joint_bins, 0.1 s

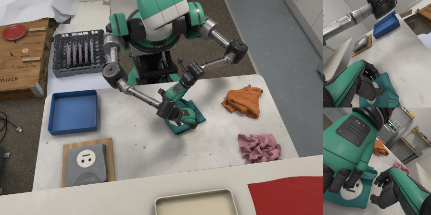R joints 113 15 -71 52 109 -84 -56, 669 -5 90, 0 0 -100, -7 100 0, 30, tips 15 24 124, 21 69 126, 4 69 125, -12 70 122, -28 72 109. L joints 108 32 -70 102 93 -71 -8, 540 -30 85, 0 1 -100, -24 97 1, 30, tips 15 -25 124, 21 -70 125, 4 -70 125, -12 -70 122, -28 -71 109. Torso joints 61. Base. Camera 1168 -263 1093, -51 15 -85, 25 97 2

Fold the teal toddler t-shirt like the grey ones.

128 128 128 128 128 128 128 87 128 127 128 128 130 128 128 131 128 128 131 128 127 131 128 129 128 128 129 126 128 133 86 128 130 128 128 126 127 128 126 127 128 126 128 128 126 128 128 128 128 128
